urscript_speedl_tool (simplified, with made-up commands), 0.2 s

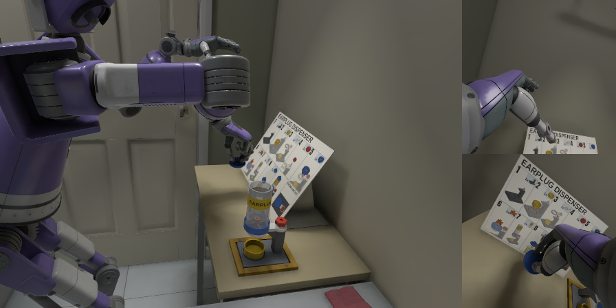R 43 385 848, 1 100 1, 98 -1 20, 13, tips 15 33 124, 24 60 125, 6 60 125, -11 43 55. L -17 80 1060, 70 41 -58, -70 52 -48, 96, tips 15 12 123, 21 -106 124, 4 -106 125, -13 -107 122. Base. Camera 532, 2 40 92, 100 -6 0

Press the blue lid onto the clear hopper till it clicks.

right: speedl(in_tool([-0.214, -0.002, -0.112, 0.04, -0.01, 0.35]), a=5)
right: rq_move(255)
right: set_thumb([0.000, 0.000, 0.000])
right: set_index([0.000, 0.000, 0.000])
right: set_middle([0.000, 0.000, 0.000])
right: set_ring([0.000, 0.000, 0.000])
left: speedl(in_tool([0.000, 0.000, 0.000, 0.00, 0.00, 0.00]), a=5)
left: rq_move(0)
left: set_thumb([0.000, 0.000, 0.000])
left: set_index([0.000, 0.000, 0.000])
left: set_middle([0.000, 0.000, 0.000])
left: set_ring([0.000, 0.000, 0.000])
set_base([0.000, 0.000, 0.00])
